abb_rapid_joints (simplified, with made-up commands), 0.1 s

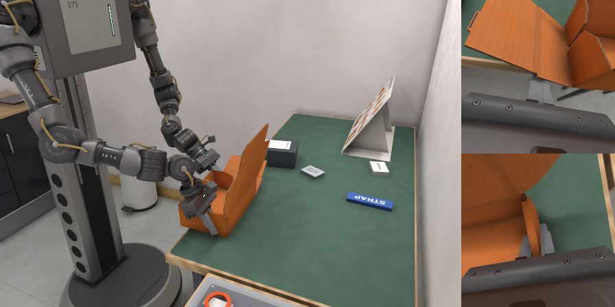R joints 30 9 -40 61 -18 -54 52, 631 -139 840, 47 4 -88, 7 -100 -1, 9. L joints 6 16 -56 82 36 -34 26, 505 146 829, 81 -3 -59, -4 -100 0, 0. Torso joints 934. Base. Camera 1075 -835 1476, -44 79 -43, 88 47 -3
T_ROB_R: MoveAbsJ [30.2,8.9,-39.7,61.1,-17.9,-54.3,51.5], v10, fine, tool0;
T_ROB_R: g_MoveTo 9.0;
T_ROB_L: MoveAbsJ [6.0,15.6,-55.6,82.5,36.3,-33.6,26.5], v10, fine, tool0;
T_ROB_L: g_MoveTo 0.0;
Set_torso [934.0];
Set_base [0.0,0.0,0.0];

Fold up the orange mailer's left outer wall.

T_ROB_R: MoveAbsJ [30.2,9.0,-43.1,59.2,-13.5,-51.2,50.8], v150, fine, tool0;
T_ROB_R: g_MoveTo 0.0;
T_ROB_L: MoveAbsJ [6.9,12.7,-56.5,84.8,39.7,-37.3,21.8], v300, fine, tool0;
Set_base [0.1,0.0,0.0];
